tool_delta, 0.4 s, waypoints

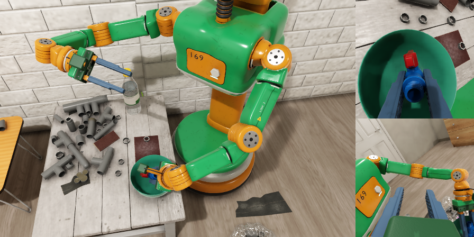R -143 456 536, 93 19 -32, -38 56 -74, 36. L -84 790 449, -38 79 48, 18 -44 88, 28. Camera 839, 0 75 66, 100 0 0

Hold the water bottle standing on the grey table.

R500500500 L499499496501501501514
